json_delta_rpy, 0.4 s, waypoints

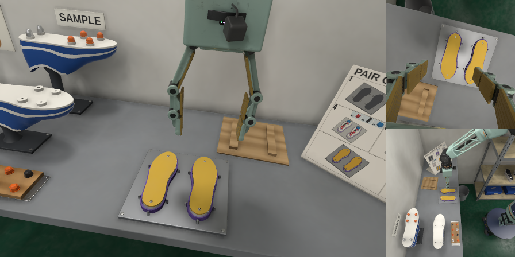R 862 -261 179, 0 0 -100, -8 100 0, 110. Camera 444 -264 453, 82 7 -56, 13 -99 7

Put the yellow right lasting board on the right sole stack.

{"done": true}
